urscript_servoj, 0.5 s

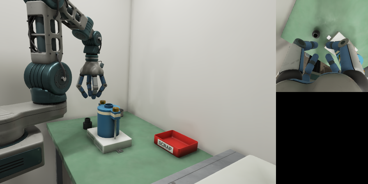R joints -6 -15 -10 129 0 60 132, 468 110 185, 0 0 -100, -37 -93 0, 40, tips 0 -30 157, 29 0 157, 0 30 157, -29 0 157. Torso joints 580. Base. Camera -60 -621 375, 75 63 -19, 65 -76 5
servoj([-0.1050, -0.2582, -0.1687, 2.2546, -0.0024, 1.0501, 2.3103])
rq_move(191)
set_thumb([0.000, -0.030, 0.157])
set_index([0.029, 0.000, 0.157])
set_middle([0.000, 0.030, 0.157])
set_ring([-0.029, 0.000, 0.157])
set_torso([0.580])
set_base([0.000, 0.000, 0.0000])

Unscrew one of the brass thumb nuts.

servoj([-0.0079, -0.1037, -0.2513, 2.3063, 0.0095, 1.0876, 2.5120])
rq_move(193)
set_thumb([0.000, -0.029, 0.157])
set_middle([0.000, 0.029, 0.158])
set_ring([-0.029, 0.000, 0.158])
set_base([0.000, 0.000, 0.0003])
